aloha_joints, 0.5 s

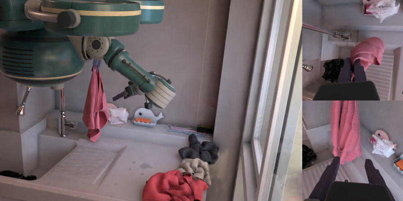R joints -13 58 -3 116 95 -43 -50, 337 -173 278, 48 70 -53, 82 -57 0, 47. L joints 98 -22 -94 48 79 -103 75, 392 -35 378, 26 33 -91, 18 -94 -29, 5. Torso joints 782. Camera -1011 -579 734, 93 19 -31, 22 -97 6
[1.715, -0.377, -1.633, 0.838, 1.370, -1.798, 1.310, 0.06, -0.233, 1.010, -0.054, 2.027, 1.657, -0.749, -0.879, 0.59, 0.782]

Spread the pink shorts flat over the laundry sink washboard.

[1.685, -0.280, -1.499, 0.797, 1.477, -1.783, 1.214, 0.00, -0.232, 1.009, -0.055, 2.027, 1.657, -0.750, -0.879, 0.59, 0.782]
